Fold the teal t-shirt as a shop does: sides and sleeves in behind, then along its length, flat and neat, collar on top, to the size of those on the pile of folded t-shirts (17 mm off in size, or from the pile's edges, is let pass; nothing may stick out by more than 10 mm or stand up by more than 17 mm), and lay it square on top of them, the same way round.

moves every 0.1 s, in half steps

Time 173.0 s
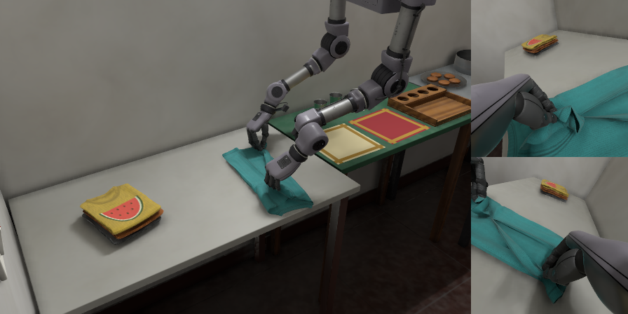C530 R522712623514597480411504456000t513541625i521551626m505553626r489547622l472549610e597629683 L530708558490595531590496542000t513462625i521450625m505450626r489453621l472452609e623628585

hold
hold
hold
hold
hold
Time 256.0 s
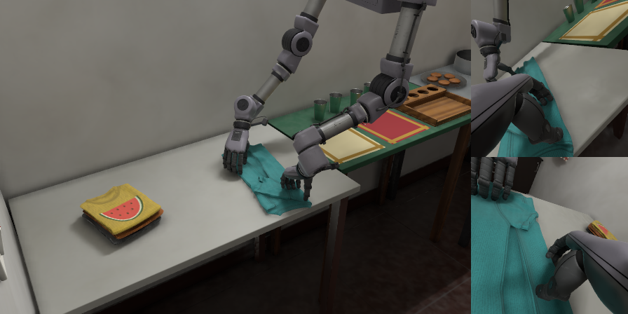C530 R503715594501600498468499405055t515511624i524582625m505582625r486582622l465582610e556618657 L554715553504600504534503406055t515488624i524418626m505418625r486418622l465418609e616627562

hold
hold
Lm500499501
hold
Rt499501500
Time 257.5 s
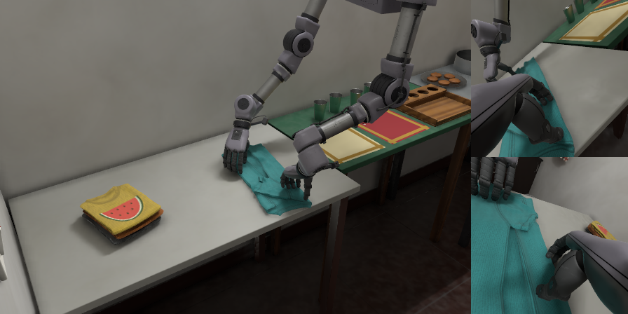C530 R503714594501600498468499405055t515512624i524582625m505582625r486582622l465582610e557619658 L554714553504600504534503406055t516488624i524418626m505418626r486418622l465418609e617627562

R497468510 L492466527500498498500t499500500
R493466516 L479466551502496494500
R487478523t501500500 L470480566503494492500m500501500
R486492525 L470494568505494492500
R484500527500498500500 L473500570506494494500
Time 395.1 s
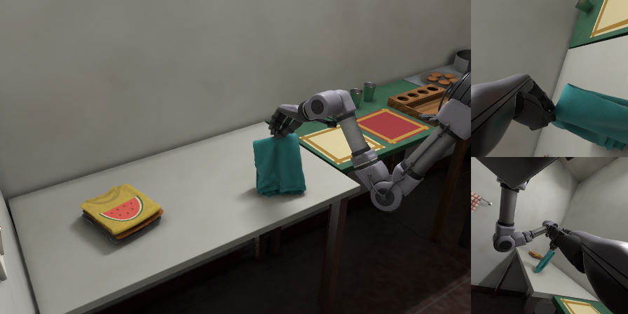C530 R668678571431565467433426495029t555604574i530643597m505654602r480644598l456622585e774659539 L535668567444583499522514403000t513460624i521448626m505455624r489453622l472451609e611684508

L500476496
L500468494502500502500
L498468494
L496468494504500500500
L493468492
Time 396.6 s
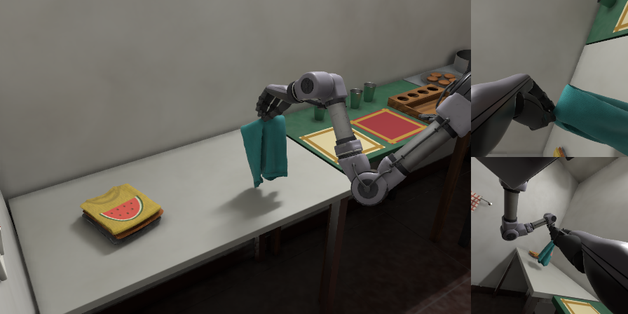C530 R668678571431565467433426495029t555604574i530643597m505654602r480644598l456622585e774659539 L523647560443582502526520406000t513460624i521448626m505455624r489453622l472451609e592670496

L456482477502498500500
L454484475504496502500
L456488475
L458492475502496502500
L458494475502496502500
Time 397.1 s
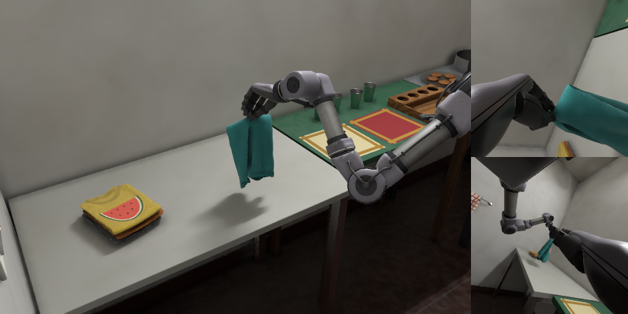C530 R668678571431565467433426495029t555604574i530643597m505654602r480644598l456622585e774659539 L511643553442582502528522407000t513460624i521448626m505455624r489453622l472451609e586662486

L460496477502496502500
L460496475502496502500
L460498475502496500500
L458498473502496500500
L458496475504496502500
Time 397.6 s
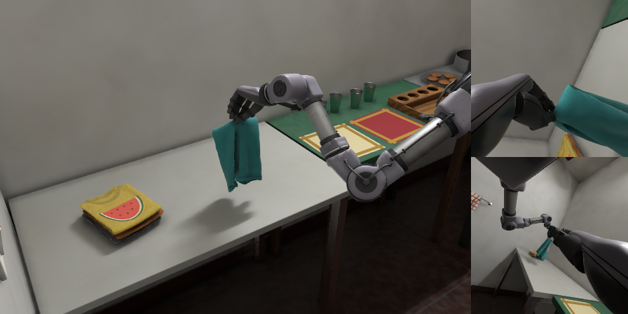C530 R668678571431565467433426495029t555604574i530643597m505654602r480644598l456622585e774659539 L501643547442582501532524408000t513460624i521448626m505455624r489453622l472451609e583657481

L458496473504494502500
L460496473502494502500
L460498473502496502500
L458498475502496502500
L458498473502496502500
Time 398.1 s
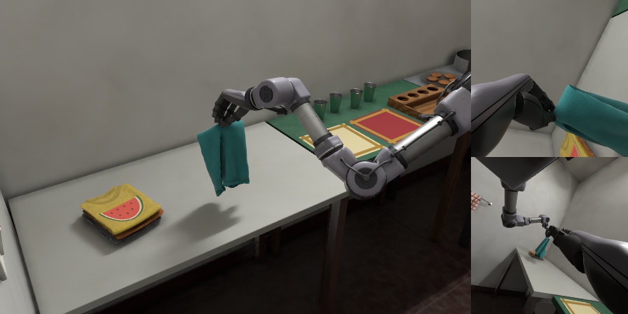C530 R668678571431565467433426495029t555604574i530643597m505654602r480644598l456622585e774659539 L490642540441581501535527410000t513460624i521448626m505455624r489453622l472451609e581653479

L460496475502496502500
L460498473502496502500
L460498473502496502500
L458498473502494502500
L458498473
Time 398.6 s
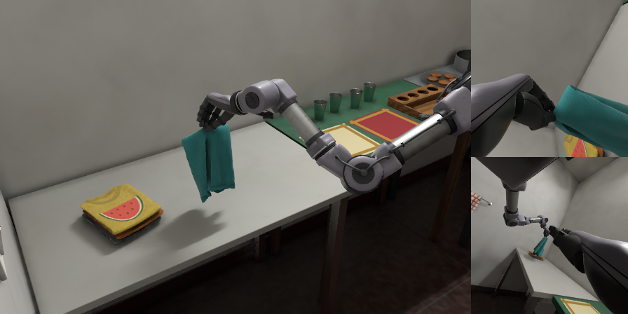C530 R668678571431565467433426495029t555604574i530643597m505654602r480644598l456622585e774659539 L479642533440580500538529412000t513459624i521448626m505455624r489453622l472451609e579649480

L462498474502496502500
L462498472502496502500
L462500472502496502500
L462498474502496502500
L464500476502496500500
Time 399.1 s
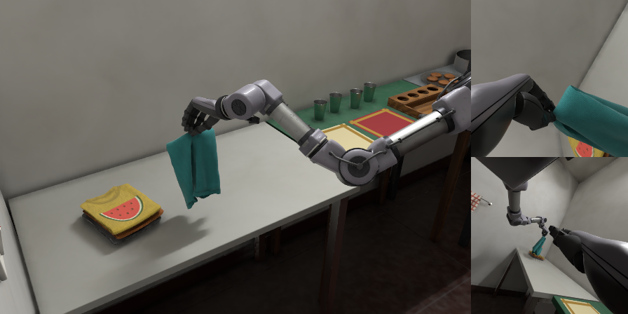C530 R668678571431565467433426495029t555604574i530643597m505654602r480644598l456622585e774659539 L469641526440580500540531414000t513459624i521448626m505455624r489453622l472451609e576645483

L466498476500496502500
L466498476500496502500
L466500476502496502500
L467500478502496500500
L468500478502496500500
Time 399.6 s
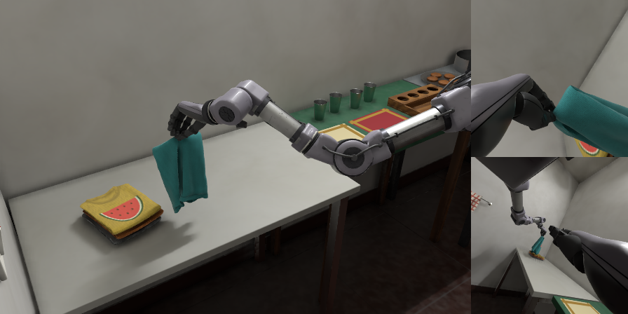C530 R668678571431565467433426495029t555604574i530643597m505654602r480644598l456622585e774659539 L460641519439579500543532416000t513459624i521448626m505455624r489453622l472451609e572640488

L470498478500496502500
L472498478500496502500
L475500480
L475500482502498500500
L477498483502496502500
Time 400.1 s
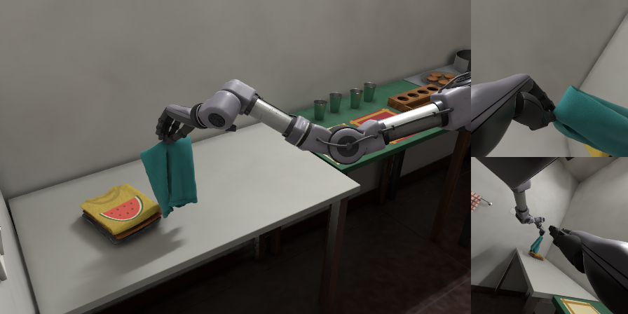C530 R668678571431565467433426495029t555604574i530643597m505654602r480644598l456622585e774659539 L453641514439579499545533417000t513459624i521448626m505455624r489453622l472451609e569633492

L479498485
L487500491
hold
hold
hold
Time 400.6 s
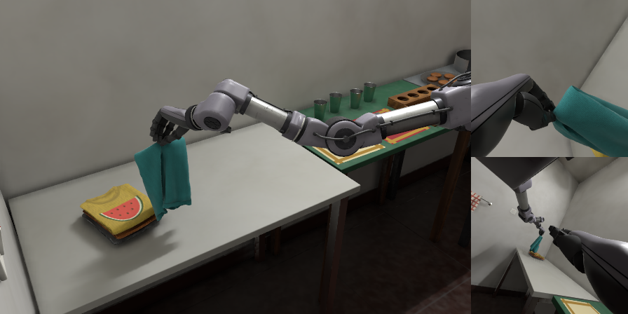C530 R668678571431565467433426495029t555604574i530643597m505654602r480644598l456622585e774659539 L450641512438579498546534418000t513459624i521448626m505455624r489453622l472451609e567629494

hold
hold
hold
hold
hold
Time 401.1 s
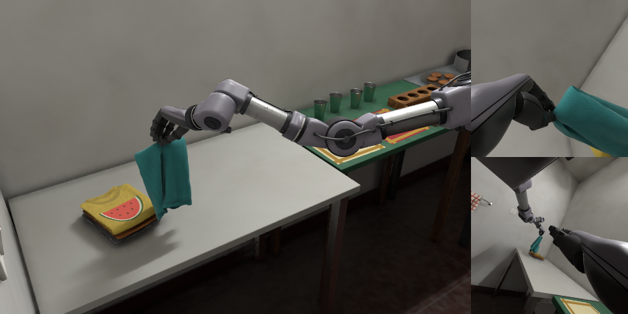C530 R668678571431565467433426495029t555604574i530643597m505654602r480644598l456622585e774659539 L450641512438579498546534418000t513459624i521448626m505455624r489453622l472451609e567629494

hold
hold
hold
hold
hold
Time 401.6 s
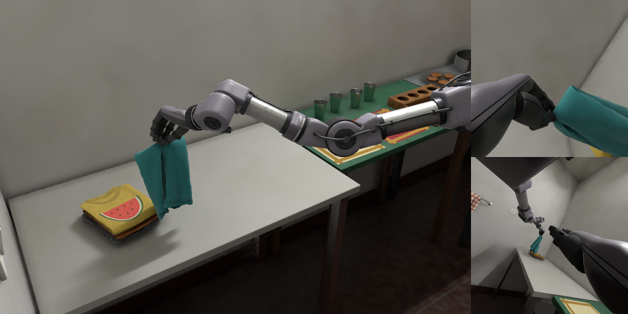C530 R668678571431565467433426495029t555604574i530643597m505654602r480644598l456622585e774659539 L450641512438579498546534418000t513459624i521448626m505455624r489453622l472451609e567629494

hold
hold
hold
hold
hold
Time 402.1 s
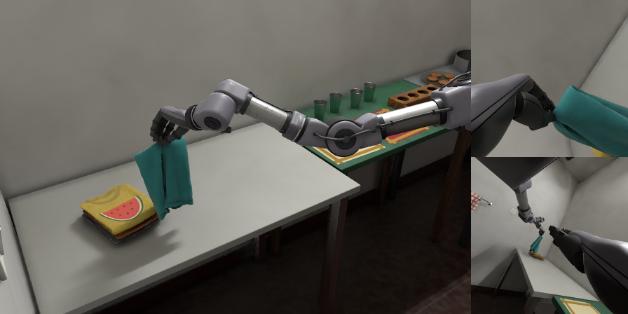C530 R668678571431565467433426495029t555604574i530643597m505654602r480644598l456622585e774659539 L450641512438579498546534418000t513459624i521448626m505455624r489453622l472451609e567629494

hold
hold
hold
hold
hold
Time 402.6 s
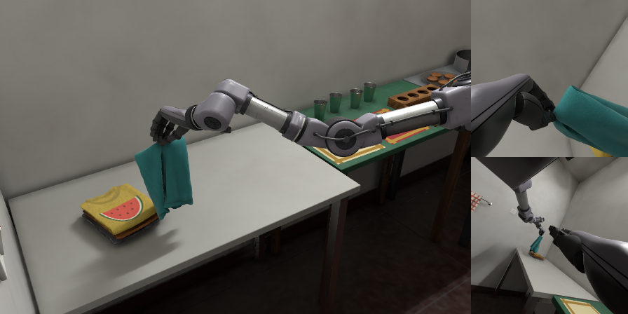C530 R668678571431565467433426495029t555604574i530643597m505654602r480644598l456622585e774659539 L450641512438579498546534418000t513459624i521448626m505455624r489453622l472451609e567629494

hold
hold
hold
hold
hold
